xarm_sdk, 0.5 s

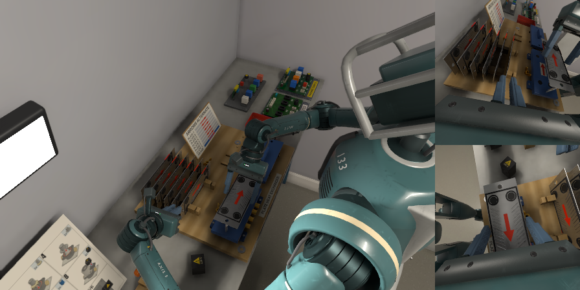R 361 31 126, -9 49 -87, 98 20 1, 76. L 480 195 129, 15 -81 -57, -97 -23 7, 10. Base. Camera 69 565 946, 41 -57 -71, -80 -60 2
right.set_servo_cartesian([360.9, 30.5, 125.8, 179.4, -29.8, 101.9])
right.set_gripper_position(589)
left.set_servo_cartesian([479.7, 194.7, 128.6, 173.4, -54.9, -71.2])
left.set_gripper_position(78)
base.move(0.0, 0.0, 0.0)

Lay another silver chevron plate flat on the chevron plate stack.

right.set_servo_cartesian([360.4, 30.7, 121.5, 179.5, -29.8, 101.6])
right.set_gripper_position(512)
left.set_servo_cartesian([481.9, 189.0, 120.9, 179.8, -54.1, -77.9])
base.move(-0.1, 0.1, 0.0)
